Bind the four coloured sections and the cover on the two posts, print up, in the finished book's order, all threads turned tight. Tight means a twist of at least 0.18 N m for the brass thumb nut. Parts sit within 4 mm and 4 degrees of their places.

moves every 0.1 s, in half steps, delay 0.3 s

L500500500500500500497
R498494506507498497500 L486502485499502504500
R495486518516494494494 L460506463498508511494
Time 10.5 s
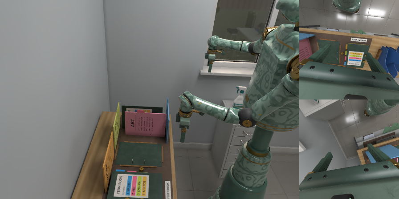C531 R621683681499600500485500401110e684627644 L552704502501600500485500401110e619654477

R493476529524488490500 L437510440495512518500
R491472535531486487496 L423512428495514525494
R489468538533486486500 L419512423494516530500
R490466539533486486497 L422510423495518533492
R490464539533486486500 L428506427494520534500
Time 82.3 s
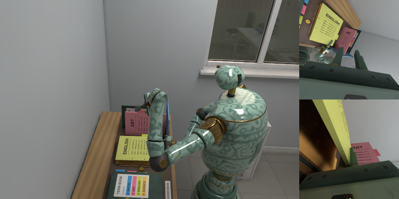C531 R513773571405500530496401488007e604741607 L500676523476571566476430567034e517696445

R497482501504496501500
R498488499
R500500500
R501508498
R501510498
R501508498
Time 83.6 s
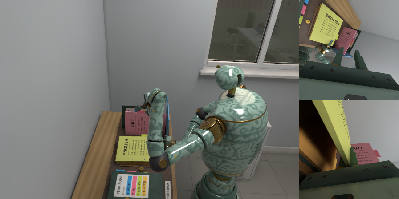C531 R513774571404500528496401486007e603741608 L500676523476571566476430567034e517696445

hold
R500498500500500500524
hold
R500496500
hold
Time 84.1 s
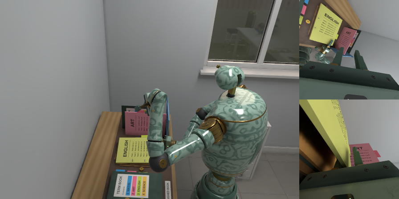C531 R513774571404500528496401486038e603741608 L500676523476571566476430567034e517696445

R502498501502500501523
hold
hold
hold
hold
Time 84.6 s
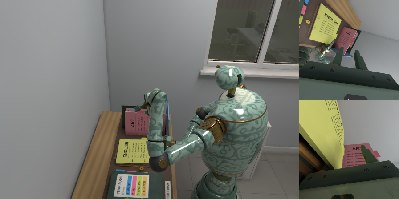C531 R513773571404500528496401486071e603741608 L500676523476571566476430567034e517696445

hold
R531498490
R563498482
R584498475
R581498477497500501495e537522513 L503498499
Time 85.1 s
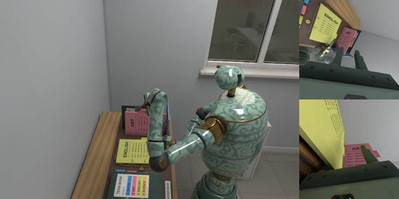C531 R513773571404500528496401486071e603741608 L500676523476571566476430567034e517696445

R552498494491496499500
R520494513482492495495
R491478520473490489500
R477462513468490486496
R476448500467492485500
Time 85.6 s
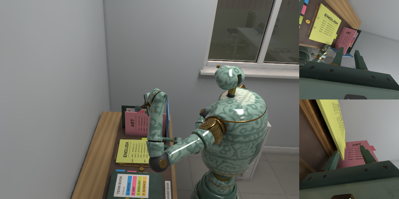C531 R530773568403502525495401490062e612745613 L500676523476571566476430567034e517696445

R481440492466494482497 L498502503501500503500
R490434486467494480500 L483510525498500511500
R495432487467496480497 L468522551497500519500
R498434489467500480500 L455530573494500527500e470540581
R499434494467502480497 L450534585492498533500e472548599
